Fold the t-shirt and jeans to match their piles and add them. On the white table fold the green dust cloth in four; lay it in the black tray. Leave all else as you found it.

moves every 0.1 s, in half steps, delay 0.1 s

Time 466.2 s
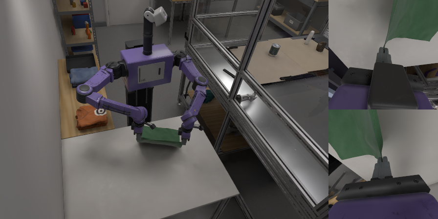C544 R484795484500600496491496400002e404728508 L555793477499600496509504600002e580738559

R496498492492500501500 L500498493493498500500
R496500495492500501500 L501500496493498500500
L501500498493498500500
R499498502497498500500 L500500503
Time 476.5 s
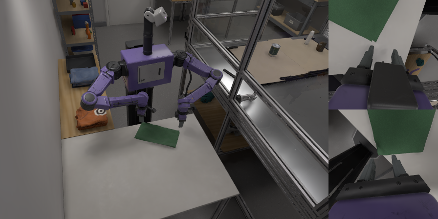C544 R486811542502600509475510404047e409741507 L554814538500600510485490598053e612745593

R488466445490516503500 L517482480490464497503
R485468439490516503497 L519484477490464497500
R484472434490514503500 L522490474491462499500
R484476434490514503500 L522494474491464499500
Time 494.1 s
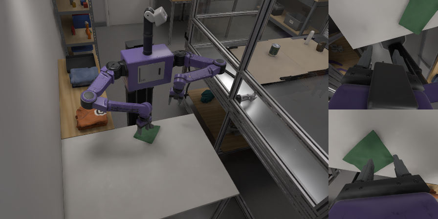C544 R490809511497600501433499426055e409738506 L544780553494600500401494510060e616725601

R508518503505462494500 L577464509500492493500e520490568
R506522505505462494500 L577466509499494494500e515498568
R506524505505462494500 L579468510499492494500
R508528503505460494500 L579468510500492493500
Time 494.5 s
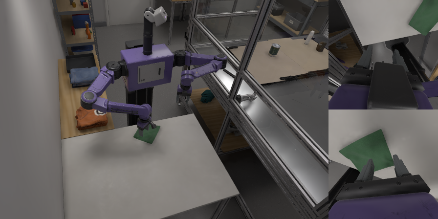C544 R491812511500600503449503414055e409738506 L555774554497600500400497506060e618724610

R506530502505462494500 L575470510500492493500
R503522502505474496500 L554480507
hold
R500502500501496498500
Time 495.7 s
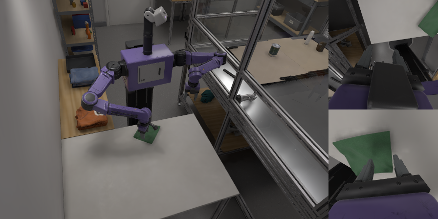C544 R492819511502600507468507406055e410741506 L567770556500600500400500502060e620723621

R497536500
R497536500499500502500
R498534499
R499530502
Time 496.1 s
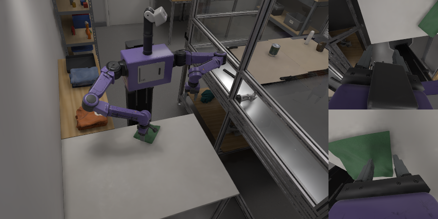C544 R492825511502600506468507406055e411743506 L567770556500600500400500502060e620723621

R500524500
R500516500
R500508500500500500494
R499504502
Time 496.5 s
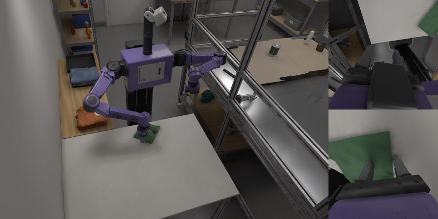C544 R492829511502600506468506406055e412745506 L567770556500600499400500502060e620723621

R499504504501500498490 L501500498
R501504508
R503504510504500498493
R503504512
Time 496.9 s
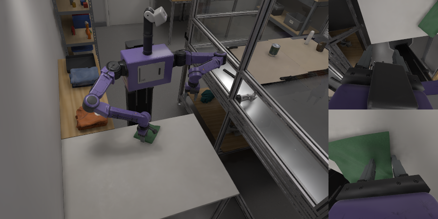C544 R491829511502600505467506406040e411745506 L567770556500600500400500502060e620723621

R503504512506500499494
R503504512
R503504512506500499494
R503504512
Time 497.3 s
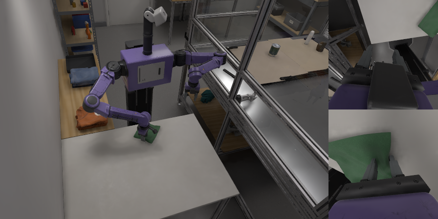C544 R492829512502600507467507406031e412745506 L567770556500600500400500502060e620723621

R503504512507500497494
R503504512
R505504511507500497494
R503504512507500497500
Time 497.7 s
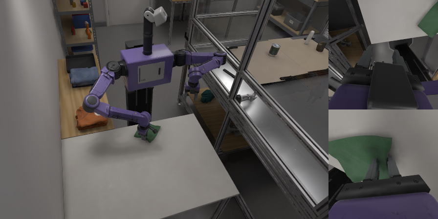C544 R492829514503600509467510406022e412745506 L567770556500600500400500502060e620723621

R505504511507500497494
R505504511507500497500
R503504510507500497494
R505504511
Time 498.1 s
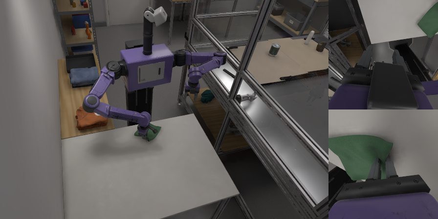C544 R493829515504599511467512406014e411745506 L567770556500600500400500502060e620723621

R503502510506498499495
R505502511e499510502
R504500508503500500495
R503500507
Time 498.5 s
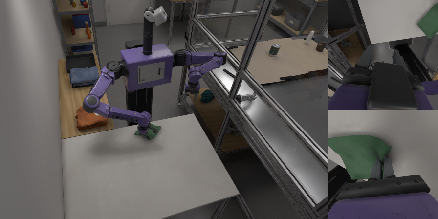C544 R493829516505599514468515406005e411747507 L567770556500600500400500502060e620724621

hold
R500498500
R500498500
R500498500500500500490
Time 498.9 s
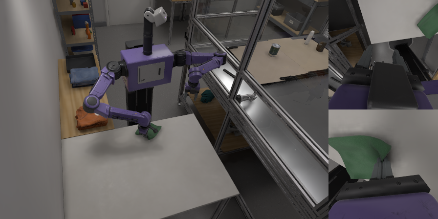C544 R493828517505599514468515407005e411747507 L567770556500600500400500502060e620724621

R500498500
hold
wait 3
R501488498
R501474498
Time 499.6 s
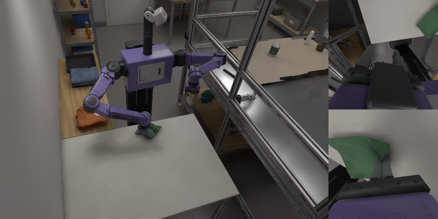C544 R493828517505599514468515407004e411747507 L567770556500600500400500502060e620724621

R501464498
R501462498
R501462498
R500462500497500500500
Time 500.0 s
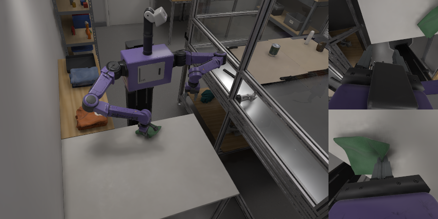C544 R494823516505599514468515407004e411744506 L567770556500600500400500502060e620724621

R502462501
R502462501494500501500
R502462504495500504500
R502462504493500503500
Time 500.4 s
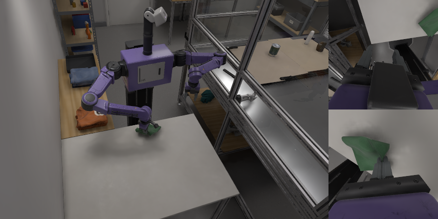C544 R494816517505599512467513406004e410741506 L567770556500600500400500502060e620724621

R502474504
hold
hold
hold
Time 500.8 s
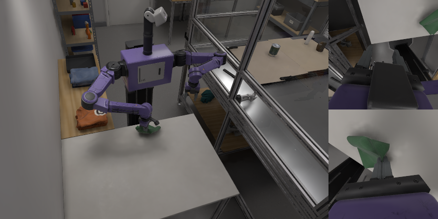C544 R494812517504599509467510406004e410739506 L567770556500600500400500502060e620724621

R500482503
R503464507499500502500
R503450510
R502448511497500500500
R503448510497500500500
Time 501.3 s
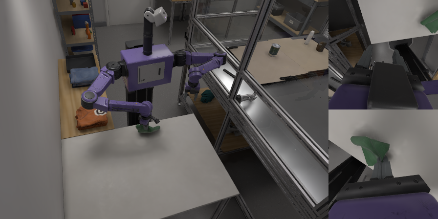C544 R494806518503600509467509406004e410736505 L567770556500600500400500502060e620724621

R501448508497500500500
R503446507
R501448506496498502500
R501448506e506482499
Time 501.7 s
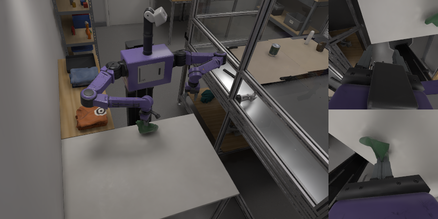C544 R495797519503600507467508406004e410731505 L567770556500600500400500502060e620724621

R502448504496496502500
R500446503496494502500
R500446503
R500446503496494502500
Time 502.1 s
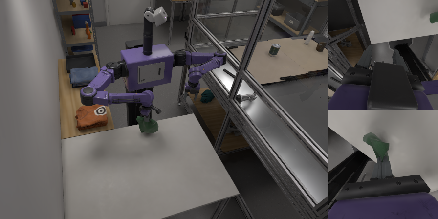C544 R495788520502600505470505405004e411728505 L567770556500600500400500502060e620724621

R500448503497494500500
R500446503497494500500
R499446502497494500500
R500446500496494502500
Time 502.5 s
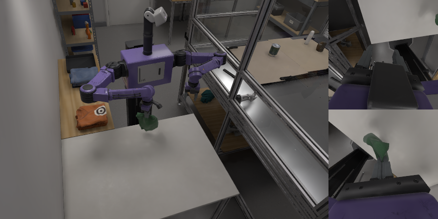C544 R495781521502600503472503404004e411724505 L567770556500600500400500502060e620724621

R500448500496494502500
R502448501496494502500
R502450501496494502500
R499464502
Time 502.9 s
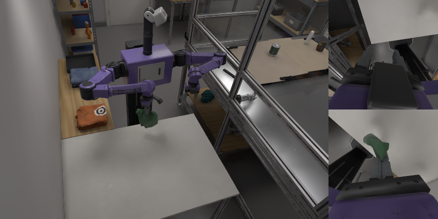C544 R495770521500600501476501403004e412718506 L567770556500600500400500502060e620724621

hold
hold
hold
hold
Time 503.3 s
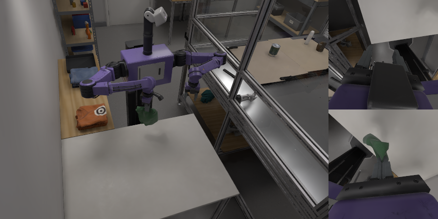C544 R495767521500600500477500403004e412717506 L567770556500600500400500502060e620724621

hold
hold
hold
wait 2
R500482500500510500500
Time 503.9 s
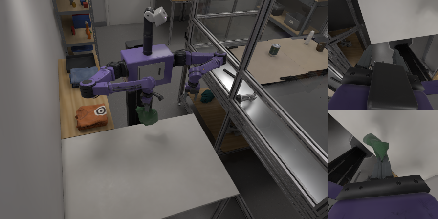C544 R495767521500600500477500403004e412717506 L567770556500600500400500502060e620724621

R500464500500518500500
R500450500500526500500
R500452500500526500500
R500466500500520500500
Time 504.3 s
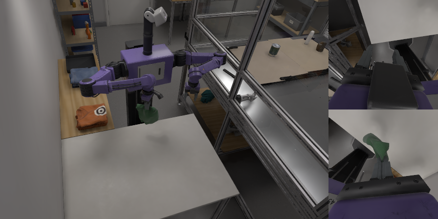C544 R495760521500600500466500406004e412714507 L567770556500600500400500502060e620724621

R500482500
R500494500
hold
hold
hold
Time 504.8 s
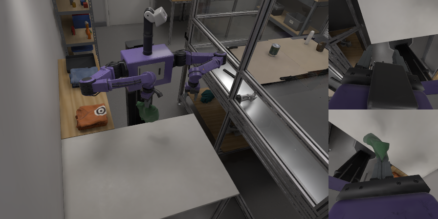C544 R495758521500600500461500408004e413713507 L567770556500600500400500502060e620724621

B495500494
B485500479
L497498500 B472501461
B465502450
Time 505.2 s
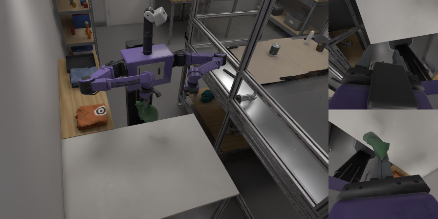C544 R489759524499600500457500410004e405713516 L563770556500600500400500507060e618724619

R491496509 B467502453
B478501470
B491500488
R511504488 L511506491 B498500495
